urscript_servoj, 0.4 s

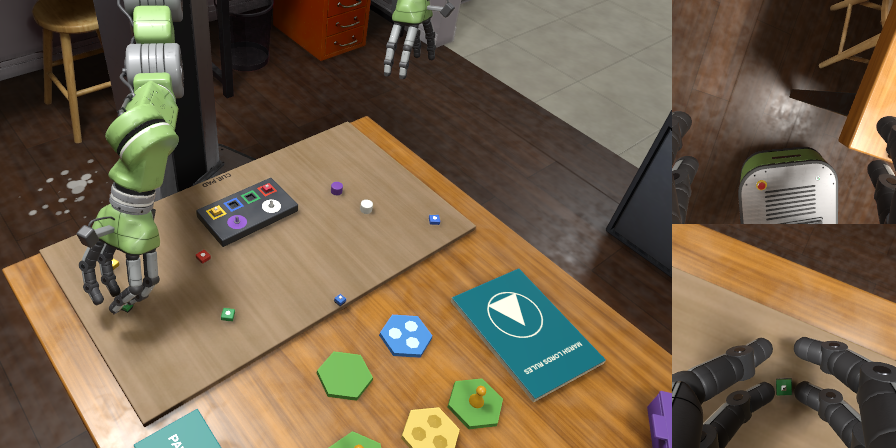R joints 51 18 37 57 129 110 -92, 405 -705 60, 1 -45 -89, -100 -4 0, 14, tips 18 -15 147, 18 15 147, -18 15 146, -18 -15 147. L joints -7 -18 77 61 135 139 -136, 519 110 99, 19 -16 -97, -6 -99 15, 126, tips 18 74 147, 18 -74 147, -18 -74 147, -18 74 147. Torso joints 595. Camera 929 -1076 832, -29 64 -71, 87 49 7
servoj([0.8894, 0.3115, 0.6504, 0.9945, 2.2503, 1.9137, -1.5979]) # right
rq_move(226) # right
set_thumb([0.018, -0.015, 0.147]) # right
set_index([0.018, 0.015, 0.147]) # right
set_middle([-0.018, 0.015, 0.146]) # right
set_ring([-0.018, -0.015, 0.147]) # right
servoj([-0.1142, -0.3094, 1.3521, 1.0674, 2.3590, 2.4318, -2.3750]) # left
rq_move(0) # left
set_thumb([0.018, 0.074, 0.147]) # left
set_index([0.018, -0.074, 0.147]) # left
set_middle([-0.018, -0.074, 0.147]) # left
set_ring([-0.018, 0.074, 0.147]) # left
set_torso([0.595])

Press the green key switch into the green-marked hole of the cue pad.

servoj([0.8867, 0.3072, 0.6228, 0.9942, 2.2706, 1.8709, -1.5666]) # right
rq_move(248) # right
set_thumb([0.018, -0.009, 0.147]) # right
set_index([0.018, 0.010, 0.147]) # right
set_middle([-0.018, 0.010, 0.146]) # right
set_ring([-0.018, -0.010, 0.147]) # right
